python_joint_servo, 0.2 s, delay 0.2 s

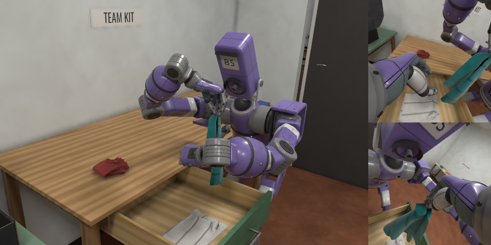R joints 133 21 -49 89 139 -96 -37, 368 13 1126, -16 20 -97, -61 75 25, 0, tips 11 41 125, 21 49 125, 3 53 126, -13 47 122. L joints 123 18 -56 45 126 -110 -15, 531 52 1007, -74 -16 -65, -21 98 0, 41, tips 15 -19 124, 21 -75 125, 4 -75 125, -12 -76 122. Torso joints 266. Base. Camera 1343 557 1491, -77 -54 -35, -58 81 3
right.servo_j([2.323, 0.370, -0.858, 1.556, 2.419, -1.672, -0.646])
right.gripper.move(0.000)
right.move_thumb(0.011, 0.041, 0.125)
right.move_index(0.021, 0.049, 0.125)
right.move_middle(0.003, 0.053, 0.126)
right.move_ring(-0.013, 0.047, 0.122)
left.servo_j([2.149, 0.307, -0.973, 0.786, 2.199, -1.921, -0.260])
left.gripper.move(0.041)
left.move_thumb(0.015, -0.019, 0.124)
left.move_index(0.021, -0.075, 0.125)
left.move_middle(0.004, -0.075, 0.125)
left.move_ring(-0.012, -0.076, 0.122)
torso.move(0.266)
base.move(0.000, 0.000, 0.000)

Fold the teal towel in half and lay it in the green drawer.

right.servo_j([2.325, 0.238, -0.865, 1.466, 2.444, -1.744, -0.742])
right.move_thumb(0.020, 0.077, 0.106)
right.move_index(0.019, 0.031, 0.115)
right.move_middle(0.005, 0.038, 0.119)
right.move_ring(-0.013, 0.048, 0.122)
left.servo_j([2.268, 0.208, -1.156, 0.616, 2.350, -2.019, -0.382])
